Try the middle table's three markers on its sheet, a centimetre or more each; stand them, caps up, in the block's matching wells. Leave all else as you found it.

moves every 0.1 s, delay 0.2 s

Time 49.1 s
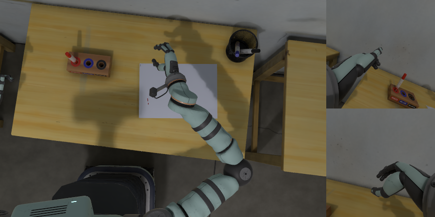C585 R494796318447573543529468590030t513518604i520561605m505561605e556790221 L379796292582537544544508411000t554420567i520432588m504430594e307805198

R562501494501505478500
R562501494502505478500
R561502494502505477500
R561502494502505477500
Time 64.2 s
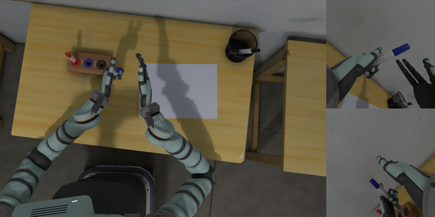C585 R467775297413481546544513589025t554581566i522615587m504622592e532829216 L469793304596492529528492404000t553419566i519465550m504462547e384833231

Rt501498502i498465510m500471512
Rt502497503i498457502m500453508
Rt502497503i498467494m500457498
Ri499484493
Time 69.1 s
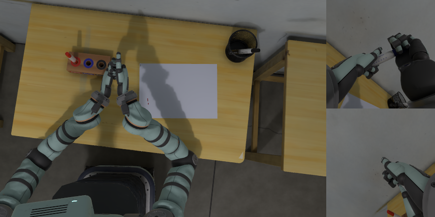C585 R450771305413481546544511589000t546584565i519540548m504539546e515829229 L470793304595492529528492404000t554419567i519465550m504463546e384833231

R502490498 L498501499
R503487498e506491507 L498503500
R503485498e508488510 L497504499
R503484499 L498502499i500496497
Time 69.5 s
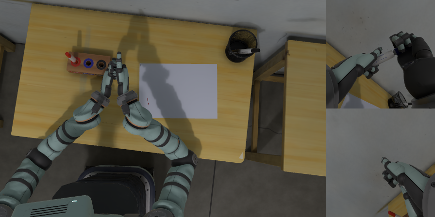C585 R450768305413479545544511589000t546584565i519540548m504538545e515829229 L470793304596493529528492404000t554419567i519465550m504463546e384833231

R503483499 L498502499m500496497
R504483499 L498502499i500497497
R503485498 L499501498m500497498
R502489498 L499500498
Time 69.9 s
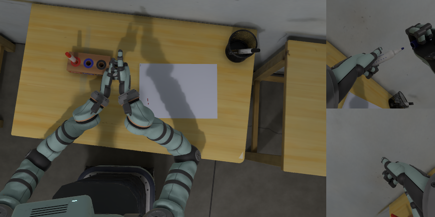C585 R452762305413481545544511589000t546584565i519540548m504538545e517824233 L469795304595493529528492404000t554419567i519465550m504463546e383834230

R500493499 L499499499
R500496499
hold
hold
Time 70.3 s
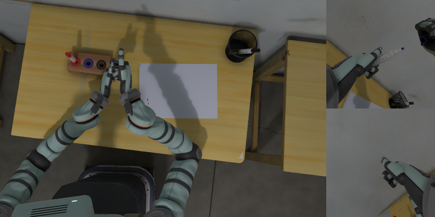C585 R453758305413481545544511589000t546584565i519540548m504538545e517822235 L469795304596492529528492404000t554419567i519465550m504463546e383834230

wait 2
L493504503503502508500
L486509508506504518500
L485511512509506528500e455467536
L490511512512509535500e456452543
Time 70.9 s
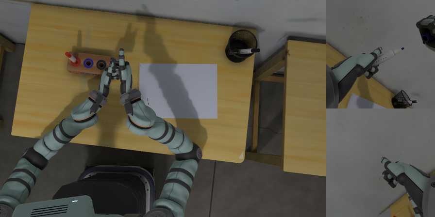C585 R453758305413481545544511589000t546584565i519540548m504538545e517822235 L467797305596500527527498404000t554419567i519465550m504463546e380833231

L499507510513510540500e471442543
L508504507513510542500e489438540
L513503505514510543500e503438535
L515504504514510542500e514442528
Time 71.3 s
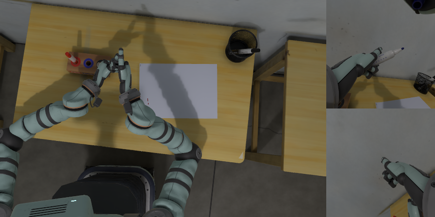C585 R453758305413481546544511589000t546584565i519540548m504538545e518821235 L465804310587546519508525404000t554419567i519465550m504463546e364816248

L515505504516512541500e522449520
L515507503519514539500m500498497e525457514
L515510502521516536500m500497497
L515512502523519534500
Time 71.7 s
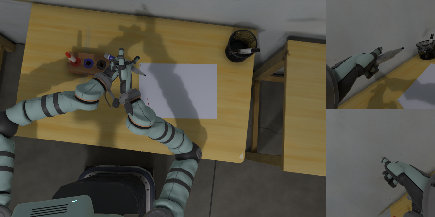C585 R453758305413481546544511589000t546584565i519540548m504538545e517821235 L471809312543587527465543417000t554419567i519465550m504463546e372787261

L514513502524520533500
L513516501524520532500
L513522501523520531500e526486499
L511527501521519529500
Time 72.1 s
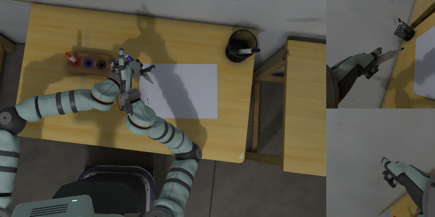C585 R453758305413481546544511589000t546584565i519540548m504538545e517822235 L476816315509585552423539449000t554419567i519465550m504463546e382778262

R499498499 L506531500516514522500
L502533498509508513500
L500529498505505507500
L499522498503503504500
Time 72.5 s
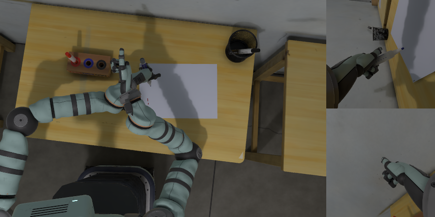C585 R453758305413481545544511589000t546584565i519540548m504538545e517821235 L479829316495571570405519475000t554419567i519465550m504463546e391779261

L499512498502501502500
hold
hold
hold
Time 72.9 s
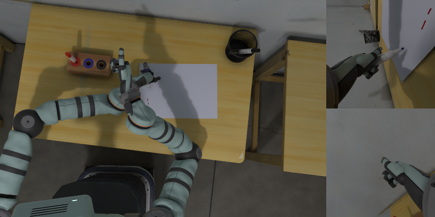C585 R453758305413481545544511589000t546584565i519540548m504538545e517821235 L479836316495568573404515479000t554419567i519465550m504463546e392783260

L499500499
L499502499
L499502499
L499502499
L499503498
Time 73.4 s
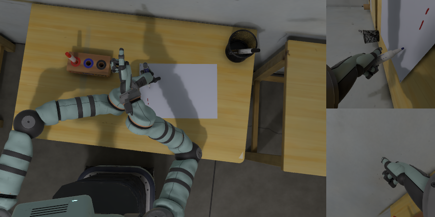C585 R453758305413481545544511589000t546584565i519540548m504538545e517821235 L479837316494568573404515478000t554419567i519465550m504463546e392784260

L499503498
L499502499
L499498499
hold
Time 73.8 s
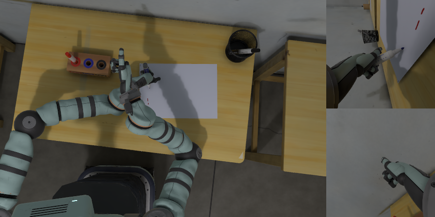C585 R453758305413481545544511589000t546584565i519540548m504538545e517821235 L479838316495568573404516478000t554419566i519465549m504463546e392785260

L500498499m500496498
Li500496497
hold
hold
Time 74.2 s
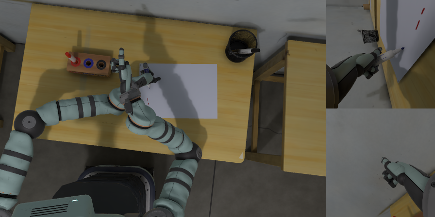C585 R453758305413481545544511589000t546584565i519540548m504538545e517822235 L479838316495568573404515478000t554419566i519465549m504463546e392785260

L499499500
L498500502i501497498
L498500504
L498499507m501498498
L497499509m501497497
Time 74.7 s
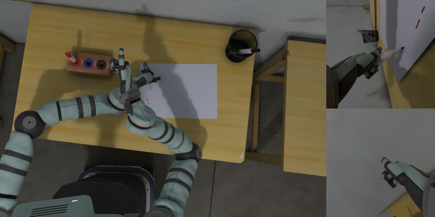C585 R453758305413481545544511589000t546584565i519540548m504538545e517821235 L479838317495568573404516478000t554419566i519465549m504463546e393785260

L497499510i500497497
L497499511
L497498511i500496497m500495498
L497494508
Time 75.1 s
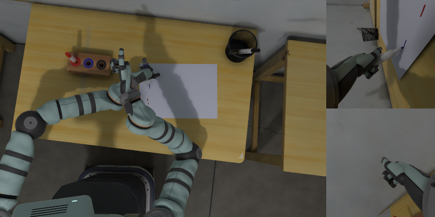C585 R453758305413481545544511589000t546584565i519540548m504538545e517821235 L479839321495569572404516478000t554419566i519465549m504463546e394785259

L498491504
L498492501m500496498
Li500497498m500497498
hold
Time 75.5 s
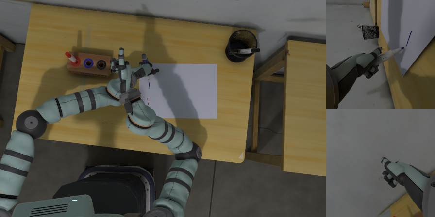C585 R453758305413481545544511589000t546584565i519540548m504538545e517822235 L478837324495568573404515478000t554419566i519465549m504463546e394784259

hold
L499490499499499498500
L499479499497498496500
L498466498494495492500
